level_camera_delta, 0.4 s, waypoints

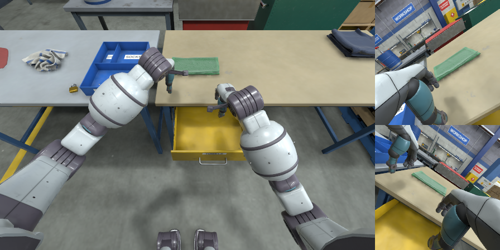R 150 550 450, 0 98 18, 0 -18 98, 72, tips 21 12 153, 30 104 155, 6 104 155. L -86 522 573, 0 99 13, 1 13 -99, 71, tips 21 -12 153, 30 -104 155, 6 -104 155. Base. Head 0 58. Camera 1440, 0 85 53, 100 0 0

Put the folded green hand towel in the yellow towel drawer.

R507481650491500500501t500500500i500500500m500500500 L503503566495501499499t500499500i500500500m500500500 B500500500 E501500
